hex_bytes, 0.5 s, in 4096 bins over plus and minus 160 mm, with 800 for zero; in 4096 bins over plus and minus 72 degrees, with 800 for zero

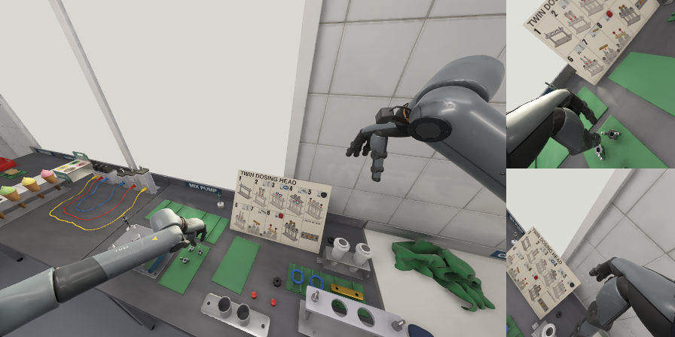R 293 234 381, 0 100 0, 4 0 100, 96, tips 17 -13 122, 29 106 123, 6 107 125, -18 107 121. L -235 648 429, -10 99 -4, -53 -9 -84, 6, tips 17 -30 124, 25 -62 125, 6 -44 75, -13 -40 67. Base. Camera 715, 0 55 84, 100 0 0

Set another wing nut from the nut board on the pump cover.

8008008008008008000008008008008008008008008008008008008008227F487A800800800E9D7FF8177FF7FC7E7800800800800800800800800800800
